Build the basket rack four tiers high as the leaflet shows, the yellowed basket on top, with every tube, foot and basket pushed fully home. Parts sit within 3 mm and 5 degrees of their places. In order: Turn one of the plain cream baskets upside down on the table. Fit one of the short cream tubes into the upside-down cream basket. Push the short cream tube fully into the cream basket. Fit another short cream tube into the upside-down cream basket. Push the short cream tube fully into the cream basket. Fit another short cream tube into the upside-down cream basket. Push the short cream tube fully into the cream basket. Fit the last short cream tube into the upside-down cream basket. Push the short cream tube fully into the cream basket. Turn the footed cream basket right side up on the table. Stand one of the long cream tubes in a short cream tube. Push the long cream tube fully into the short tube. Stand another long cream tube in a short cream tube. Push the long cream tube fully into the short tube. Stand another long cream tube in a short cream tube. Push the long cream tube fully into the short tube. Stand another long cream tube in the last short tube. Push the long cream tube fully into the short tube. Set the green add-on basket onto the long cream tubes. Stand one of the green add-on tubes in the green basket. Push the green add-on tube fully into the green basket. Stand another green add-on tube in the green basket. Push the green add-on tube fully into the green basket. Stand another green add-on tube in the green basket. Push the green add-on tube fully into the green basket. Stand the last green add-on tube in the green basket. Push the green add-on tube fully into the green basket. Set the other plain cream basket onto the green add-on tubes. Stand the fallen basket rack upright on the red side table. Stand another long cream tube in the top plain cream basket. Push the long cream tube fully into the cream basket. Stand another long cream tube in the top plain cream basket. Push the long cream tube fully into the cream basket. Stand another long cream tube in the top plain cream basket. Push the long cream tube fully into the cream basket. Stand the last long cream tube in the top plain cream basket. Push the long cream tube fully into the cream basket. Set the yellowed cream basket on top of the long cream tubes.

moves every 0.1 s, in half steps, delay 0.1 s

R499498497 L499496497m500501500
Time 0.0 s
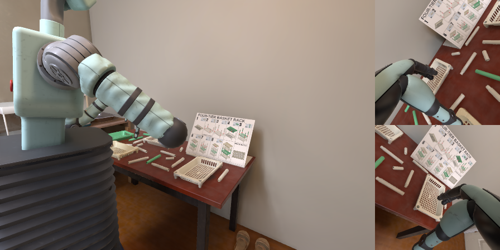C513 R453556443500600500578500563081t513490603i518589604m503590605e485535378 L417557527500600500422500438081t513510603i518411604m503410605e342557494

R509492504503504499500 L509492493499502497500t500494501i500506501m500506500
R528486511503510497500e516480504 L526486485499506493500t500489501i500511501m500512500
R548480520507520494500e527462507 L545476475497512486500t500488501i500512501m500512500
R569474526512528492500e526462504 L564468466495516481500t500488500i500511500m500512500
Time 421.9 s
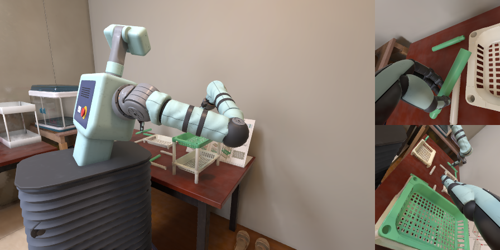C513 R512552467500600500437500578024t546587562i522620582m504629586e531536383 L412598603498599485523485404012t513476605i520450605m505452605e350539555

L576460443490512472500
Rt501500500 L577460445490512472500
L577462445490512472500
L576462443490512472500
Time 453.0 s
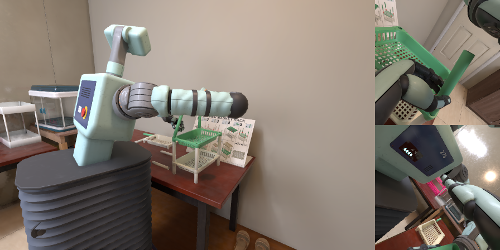C513 R475545475453588503412453506025t547587562i522620582m504629586e536517405 L485558478503529404404475489012t513475604i520450606m506450605e402543561

R499518497 L484498496504500469500
R499518497500498500500 L486500497503500473500
R499514497 L489502495501502483500
R499506497 L493502497501500492500
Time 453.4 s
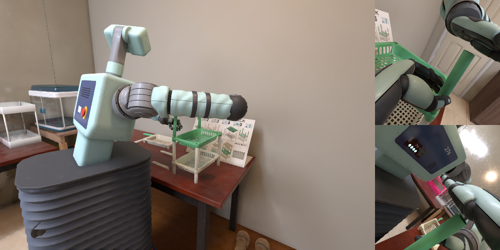C513 R475549475453588503412452505025t547587562i522620582m504629586e536519406 L482559478510530405401497489012t513475604i520450606m506450605e396548560

R498502499
Lt500487496m499505498
Lt500486495i499508497m499506497
Lt500484495i499509497
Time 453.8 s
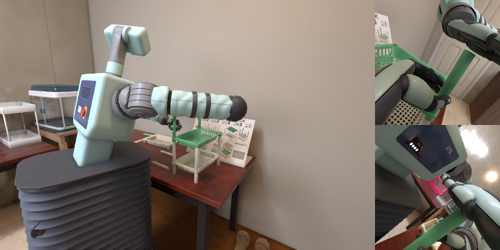C513 R475550475453588503412453505025t547587562i522620582m504629586e536520406 L482559478511530405401499489012t514475604i520450606m505450605e395548560

R501498498
R501502498 L497500497499500497500
R500508500 L497500497500500496500i498509497
R500512500 L496500498500500496500
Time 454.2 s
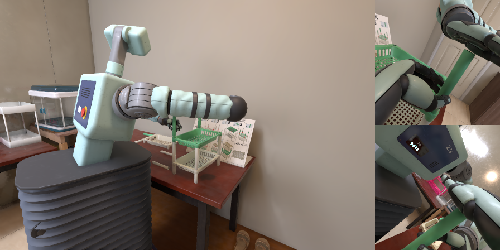C513 R475551475453588503412452505025t547587562i522620582m504629586e536521406 L482559478511530405401501489012t514474604i521450606m505450605e394549559

R501510498
R500510500 L499500497501500498500
R502510501 L499502497
R500512500499500502500 L499504497
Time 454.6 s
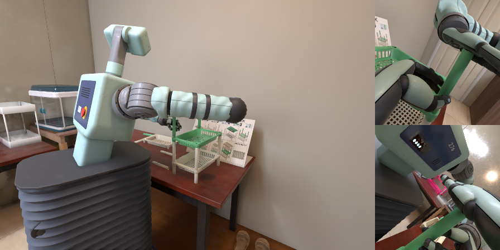C513 R475554475453588503412452505025t547587562i522620582m504629586e536522406 L482559478512529405401503489012t514474604i521450606m505450605e394549560

R500514500 L501506498
R500518500 L501510498
R500520500 L501510498e503506497
R500514500 L501506498e503504497
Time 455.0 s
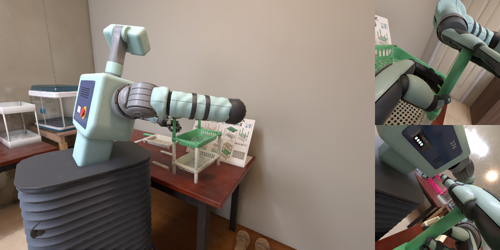C513 R476556475452588502412452505025t547587562i522620582m504629586e536523406 L482561478512529405401503489012t514474604i521449606m505450605e394549559

R498516499 Le503500499
R498516499500500504500 Lt498485495
R500516500 L503502499
R500518496
